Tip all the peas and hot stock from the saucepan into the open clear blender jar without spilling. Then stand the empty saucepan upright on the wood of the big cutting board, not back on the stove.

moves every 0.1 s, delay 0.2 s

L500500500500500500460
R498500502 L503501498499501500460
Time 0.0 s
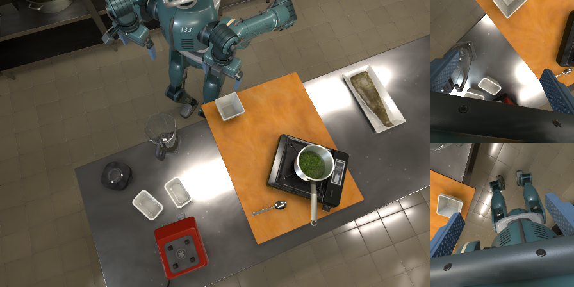C573 R434716400500600500414500551110e402688462 L507716370499600499586500448110e557693416

R494500504 L508504494498502499460e508507494
R488499509e483503504 L513506489497504499460
R481499514e475503509 L517509485495505498464
R472498519e473501518 L524512481494508497500
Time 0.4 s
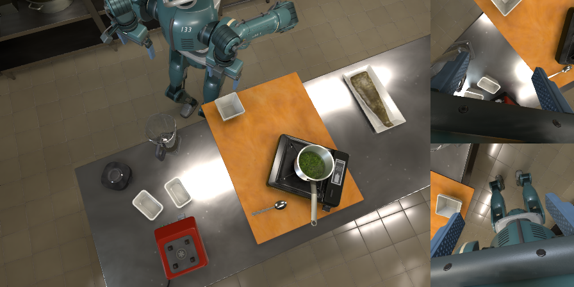C573 R432716401500600500414500551110e401687463 L509717368500600497584498446081e559694415

R466497524e472500524 L531515476492511495500
R463498526e471502527 L537518472491513494500
R463498526e473504527 L538520471492514493500e517515503
R463498526e474506527 L537521472493514491500e514511507
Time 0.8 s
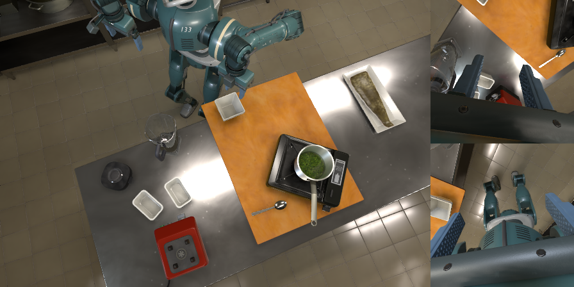C573 R420715410500600500414500551110e390688470 L521723359504599486576488436050e566700413

R463497527e476508526 L534519475493514490500e511509508
R462497527501500500500e477509526 L533519476494515490500e511510506
R463498526e479510525 L532519476495515490500e512514502
R466498524e484508525 L529519477496514489500
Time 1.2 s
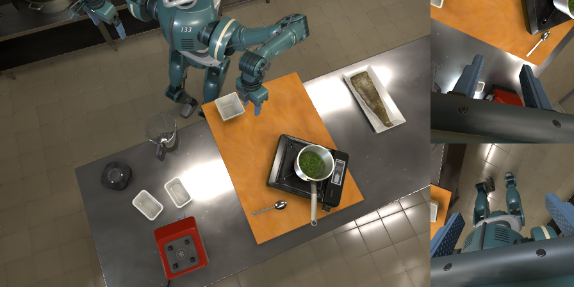C573 R404715422500600500414500551110e378691482 L536732347512596475558472424050e573707414

R471498521e493504525 L527519478496514488500
R479498515e499500520 L525518479497514488500
R487499510e501499514 L524518480498514488500
R493499505e501499508 L522517480498514488500
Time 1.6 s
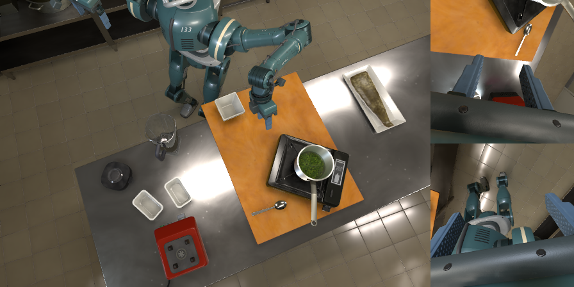C573 R390714432501600500414500551110e371694493 L549740337521591465535459416050e578713414

L520516481498514488500
R499500500 L518516482499514487500
L517516482500514486500e505513495
L515515482500513486500e504512494
